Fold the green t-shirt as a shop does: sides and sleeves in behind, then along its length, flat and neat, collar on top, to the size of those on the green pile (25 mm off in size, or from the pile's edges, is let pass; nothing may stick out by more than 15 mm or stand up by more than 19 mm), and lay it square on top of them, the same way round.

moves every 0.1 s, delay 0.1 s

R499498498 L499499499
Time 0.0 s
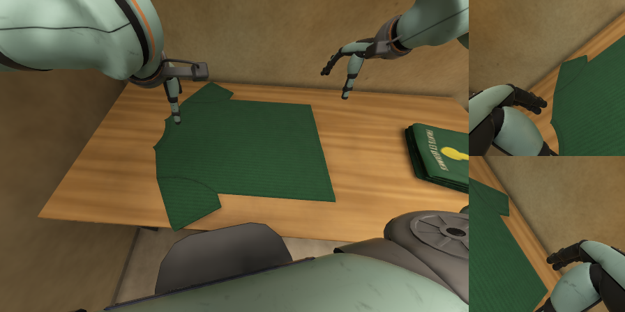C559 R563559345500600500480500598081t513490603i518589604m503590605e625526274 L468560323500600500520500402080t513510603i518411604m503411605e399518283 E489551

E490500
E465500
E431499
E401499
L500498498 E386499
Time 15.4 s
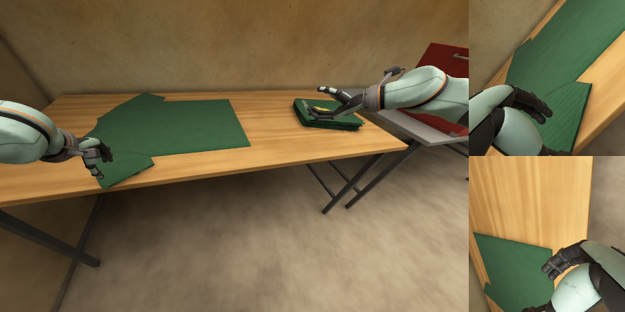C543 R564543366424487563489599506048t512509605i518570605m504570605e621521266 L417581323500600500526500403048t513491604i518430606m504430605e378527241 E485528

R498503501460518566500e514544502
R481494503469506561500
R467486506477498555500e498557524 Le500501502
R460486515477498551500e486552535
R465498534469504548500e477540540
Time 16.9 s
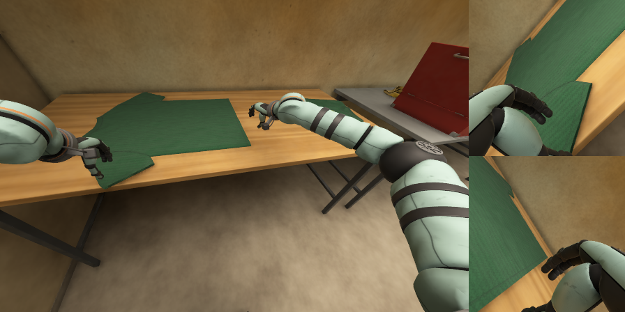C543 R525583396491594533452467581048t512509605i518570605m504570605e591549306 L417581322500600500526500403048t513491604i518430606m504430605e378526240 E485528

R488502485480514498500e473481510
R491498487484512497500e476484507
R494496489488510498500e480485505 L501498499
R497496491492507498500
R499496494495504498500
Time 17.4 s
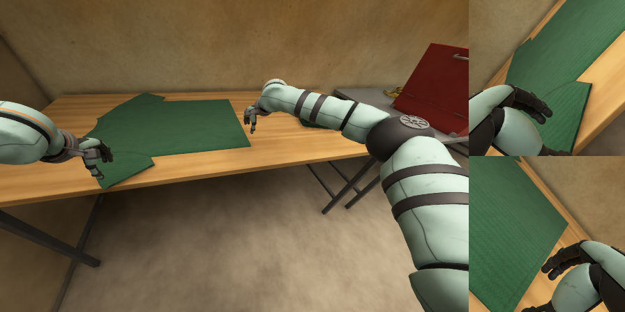C543 R519585389498600504472496596048t512509605i518570605m504570605e579538311 L417581323500600500526500403048t513491604i518430606m504430605e378527240 E485528

R499497497497502499500
hold
hold
hold
R500503500 L496504502
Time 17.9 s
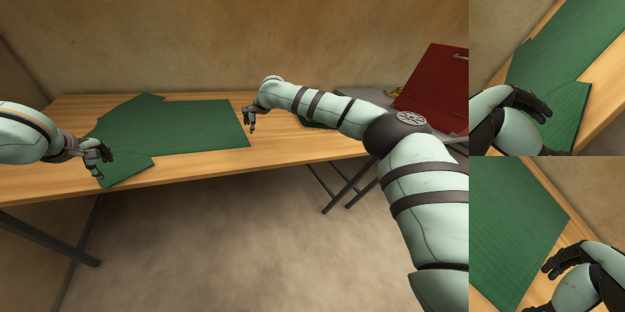C543 R519584388500600500475500597048t512509605i518570605m504570605e577537311 L417581322500600500526500403048t513491604i518430606m504430605e378527240 E485528

R499508502 L491510506
R498513503 L488515509
R497515504 L485518512
R497515504 L484519512
R497516504 L484519512
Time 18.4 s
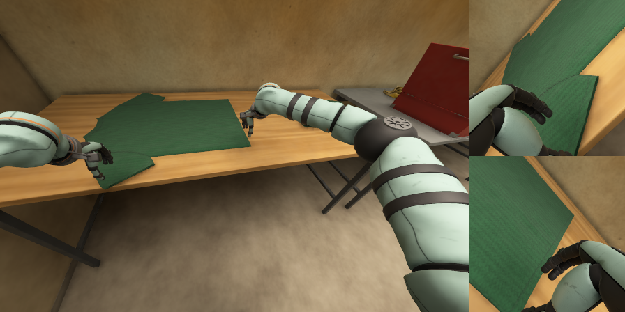C543 R518591390500600500474500597048t512509605i518570605m504570605e575540312 L411589327500600499526500403048t513491604i518430606m504430605e378530242 E485528

R498515504501500500500 L485519512501500500500
R498514503 L486518511
R498513502 L487515509
R499510502 L489512507
R499505500 L495506504
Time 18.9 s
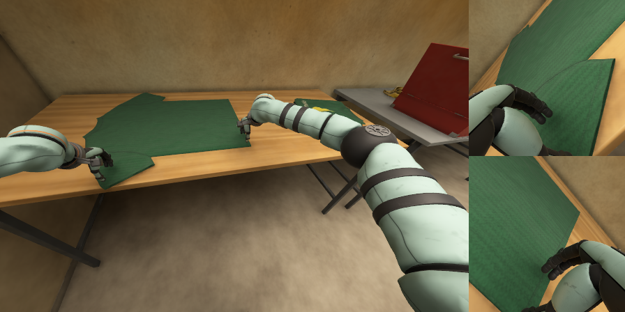C543 R516600393500600500474500597048t512509605i518570605m504570605e571545313 L403600334500600500525500403048t513491604i518430606m504430605e378537244 E485528

hold
hold
hold
R501501499 L500500499
R501503499 L500504500
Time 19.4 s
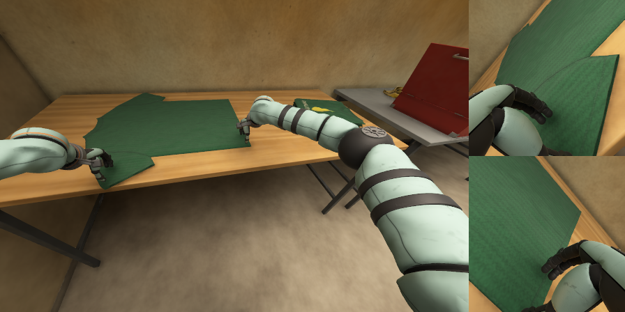C543 R516601393500600500474500597048t512509605i518570605m504570605e570546313 L402601335500600500525500403048t513491604i518430606m504430605e378538245 E485528

R502505499 L500506500
R502506499 L500506500
R502507498e496503501 L500507500
R502507498 L500507500
R502505499 L500506500
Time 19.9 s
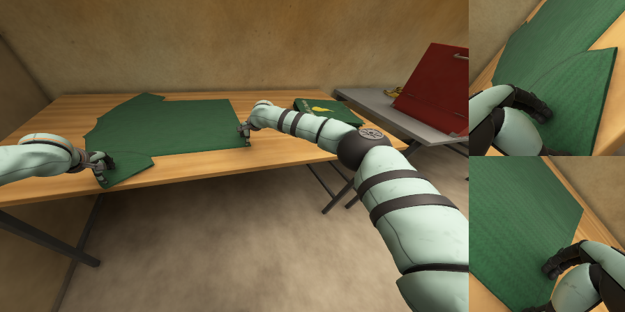C543 R517605393500600500474500597048t512509605i518570605m504570605e570547313 L402605335500600500526500403048t513491604i518430606m504430605e379540246 E485528

R502504499 L500504500
R501502498
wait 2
Rm500499500
Rt500502500i500497500m500497500 Lt500498500i500502500m500502500
Rt501506500i500496500m500498500 Lt500492500i500505500
Rt501516498i500489499m500495499 Lt501483498i500510499m500505499
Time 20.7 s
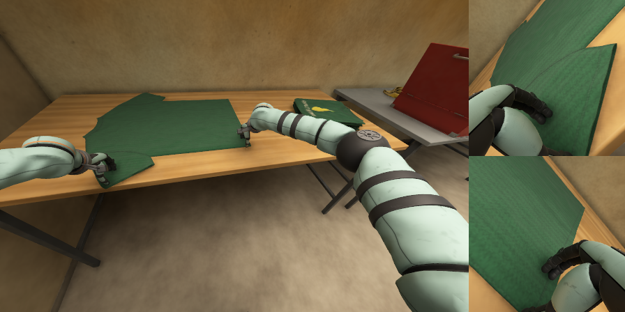C543 R517607393500600501474499597048t512509605i518570605m504570605e570548314 L402607336500600501525501403047t513491604i518431606m504431605e379541247 E485528

Rt502526495i500483498m500491499 Lt502477496i500515498m500508499
Rt502524494i499482497m500490499 Li500513498m500509499
Rt501514496i500488498m500491499 Lt500491498m500507500
Rt500503499 Lt499499500
Rt499495502i500501500m500499500 Lt499505501i500500501m500501500
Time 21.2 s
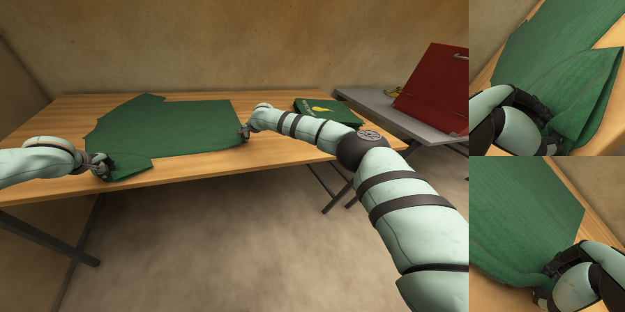C543 R517607393500600500474500597008t515535600i517552603m504559604e570548313 L402607336500600501525501403013t514469601i518444604m504441604e379541247 E485528

Rt498487504i500507502m500503502 Lt499511503i500495501m500497501
Rt498483504i500510502m500505502 Lt499514503i500492501m500496501
Rt499486503i500510502m500505502 Li500492501m500496501
Rt500491501i500509501m500505501 Lt500508501i500494501m500496501
Lt500506501i500496501
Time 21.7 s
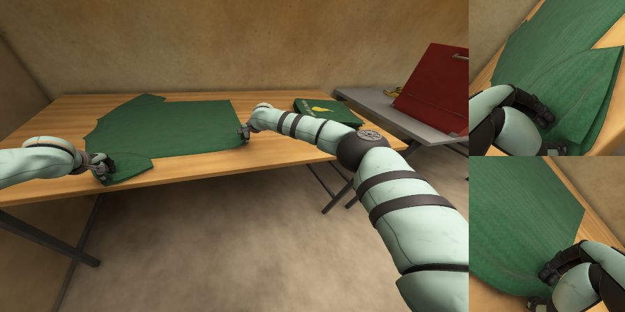C543 R517607393500600500474500597027t513520604i518559605m504561605e570548314 L402607336500600501526501403028t513480604i518439605m504439605e379541247 E485528

Ri500505501m499503501 Lt500505500i500497500
Rt500502500i500499500m500499500 Lt500501500i500501500m500502500
Rt500507500i500497500 Lt500494499i500503500m500501500
Rt500502500m500498500 Lt501486498i500508499m500503499
Rt500506499i500495499m500497499 Lt502478494i500513497m500506498
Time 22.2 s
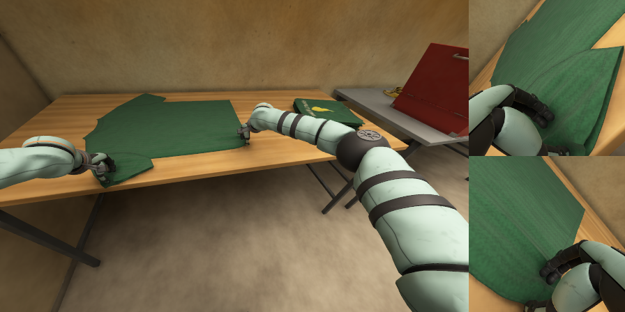C543 R517607393500600501474499597032t513518604i517562605m504562605e570548314 L402607336500600500525500403033t512484604i518438605m504438605e379541247 E485528

Rt501513497i500490498m500494499 Lt503473491i499517495m500509498
Rt502523493i500484496m500491498 Lt502478491i499515495m500509498
Rt503530487i500480493m500489497 Lt502485493i500511496m500507498
Rt503526486i499481492m500489496 Lt501490496i500510497m500505499
R501498498t503519489i499484493m500491497 Lt501488495i500512496m500505499
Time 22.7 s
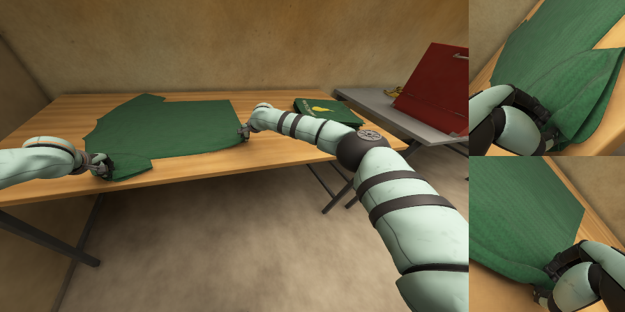C543 R517607393500600500474500597003t514537600i518550603m504554603e570548313 L402607335500600500525500403001t514462599i517449603m504447603e379541246 E485528

Rt503519490i500484494 Lt501488495
Rt503517491i502485494m500493498 Lt501489496i499512497m500504500
Rt503522487i500480492m501490497 Lt501485493i499515495m500505499
Rt502522488i498481492 L501499499m500506498
Rt503526484i498478490m501489496 Lt503478487i499521490m500509496
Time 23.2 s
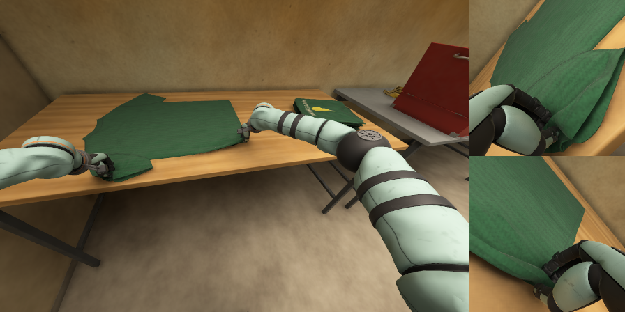C543 R517607393500600500474500597001t515537601i519550604m503551603e570548313 L402607335500600500525500403000t514461601i517450604m504450603e379541246 E485528

Rt504527483i500477489m500488495 Lm500508497
Rt505528482 Lt503474483i499524488m501509496
Rt505529482i501476488m500488495 Lt503473482m501509496
Li498525487
Rt504530481i499476487m501487494 Lt503472482m500509496
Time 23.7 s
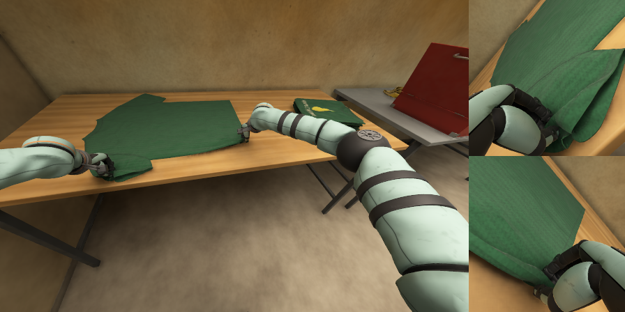C543 R517607393500600500474500597000t514536601i517549604m503549604e570548313 L402607336500600500525500403000t515461601i517449605m504453603e379541247 E485528

Ri500475487 Li499526487
Lt504472481
Li499527486m501510495
Rt504531480
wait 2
Rm501486493
R501498497i499474486 L501498498
R502495494 L502495495
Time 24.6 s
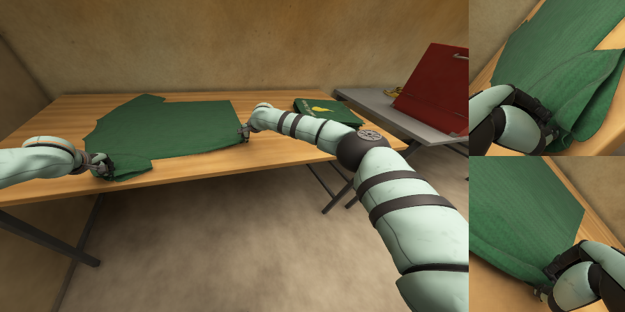C543 R517607393500600500474500597000t514537602i517549605m504550605e570548314 L402607336500600501525500403000t515461601i518449605m505453603e379541247 E485528

R502493492t504531480 L502493492
R503491490m497486493 L502490490
R503491488 L503490489e499494497
R503493488 L504492489e499495497
R504495487 L503495488e498496495
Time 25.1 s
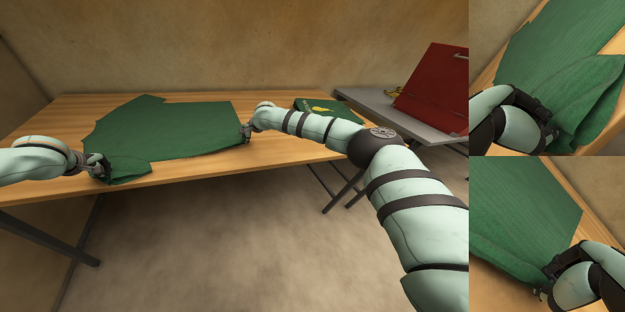C543 R519604389500600501475499597000t515536602i518549605m504550605e575545312 L403603332500600501525500403000t515461601i518449605m505453603e377538243 E485528

R504497486 L503497487
R504497485m501486493 L504497485
R504497484 L505496484
R504497484 L505496484
R505498484 L504497484
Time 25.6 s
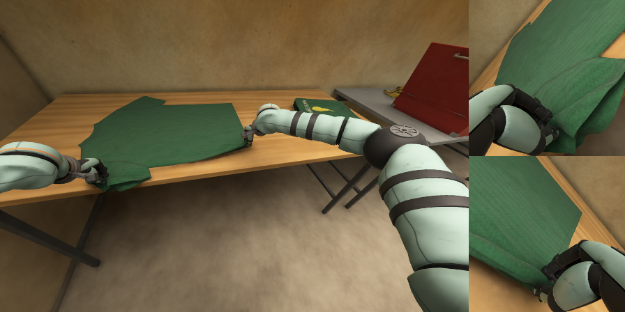C543 R520603382500600501474499597000t515536602i518549605m505549605e582543310 L405602325500600501526501403000t515461601i518449605m505453603e375536239 E485528

R505498483 L504497483
R504498482 L505497483
R504498482 L505498482
R505498482 L505498482
R505497482 L504498482
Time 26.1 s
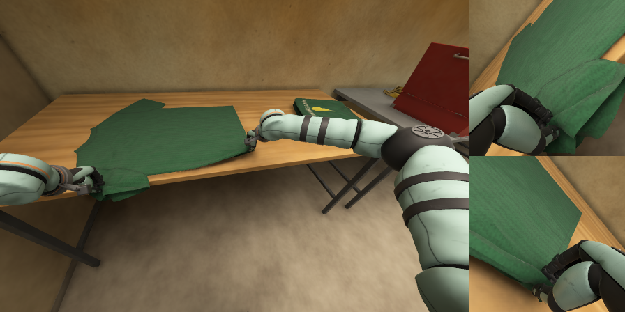C543 R523602373500600501475499597000t515536602i518549605m506549605e588541307 L407601316500600501526501403000t515461601i518449605m505453603e373535233 E485528

R505497481 L505498482
R505498481 L505498481
R505499482e506495496 L505497482
R504499483 L505498482
R504498483 L505498482
